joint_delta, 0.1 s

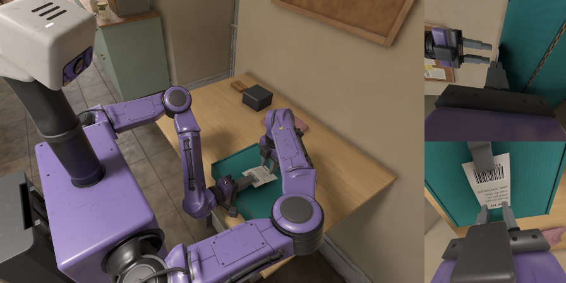R joints 101 19 77 75 71 101 25, 567 -57 120, 0 0 -100, 3 100 0, 32. L joints 96 -2 54 111 -39 132 -9, 481 -55 103, 99 -4 -10, -10 0 -100, 0. Torso joints 754. Base. Camera 97 -404 795, 39 59 -71, 83 -55 0

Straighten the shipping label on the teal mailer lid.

R489503498506496487510500 L493501499496501494504499 B500500500
